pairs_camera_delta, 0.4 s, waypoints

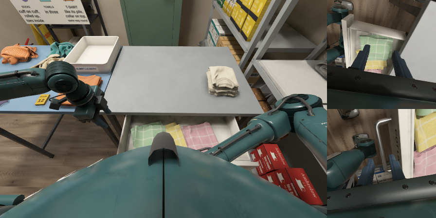R 80 253 498, 0 51 86, -1 -86 51, 33. L -216 34 497, 14 53 84, 0 -84 54, 50. Base. Head 0 53. Camera 1346, 0 -61 -79

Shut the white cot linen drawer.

R: position x=-1 y=+30 z=+52 rotation rx=+5.2 ry=-0.2 rz=+0.2 grip=-5 | L: position x=+0 y=+0 z=+0 | base forward=+0 left=+0 turn_left=+0.0
